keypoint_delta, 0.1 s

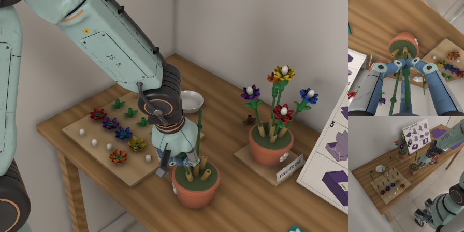R 30 706 701, 19 94 28, -71 -6 70, 1, tips 0 -9 147, 7 4 147, -7 4 146. Base. Camera 1658, 1 64 77, 100 -2 0

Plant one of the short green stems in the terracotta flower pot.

R501506502497500503504500496t500510495i488490492m509495495 B500500500
